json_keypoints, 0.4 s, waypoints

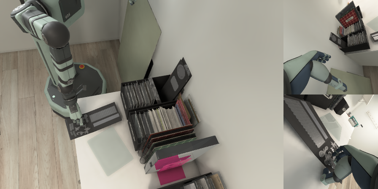R 418 -380 -1, -1 1 -100, 80 -60 -1, 28, tips 13 12 90, 13 69 91, 5 37 63, -8 34 55. L 378 77 424, 0 0 -100, -100 0 0, 81, tips 13 10 103, 18 -89 104, 3 -89 105, -11 -90 102. Camera 797 -655 1031, -15 48 -86, 87 48 12
{"right": {"points": [418.4, -380.3, 119.1, 398.5, -365.1, -0.7, 437.0, -394.1, -1.1], "thumb": [12.8, 12.3, 90.4], "index": [12.8, 69.3, 90.9], "middle": [5.1, 36.8, 62.6], "ring": [-8.3, 33.9, 55.4]}, "left": {"points": [378.1, 77.5, 544.2, 328.0, 77.4, 424.1, 428.6, 77.4, 424.3], "thumb": [12.6, 10.3, 103.3], "index": [17.7, -89.0, 104.3], "middle": [3.4, -89.5, 105.3], "ring": [-10.6, -90.1, 102.1]}}

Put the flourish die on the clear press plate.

{"right": {"points": [395.7, -359.8, 116.6, 381.4, -349.2, -3.1, 406.4, -368.0, -3.7], "thumb": [13.3, 18.7, 88.8], "index": [13.9, 60.3, 89.2], "middle": [5.2, 36.8, 61.1], "ring": [-8.3, 33.9, 54.8]}, "left": {"points": [378.1, 77.6, 544.3, 328.0, 77.6, 424.2, 428.6, 77.6, 424.3]}}
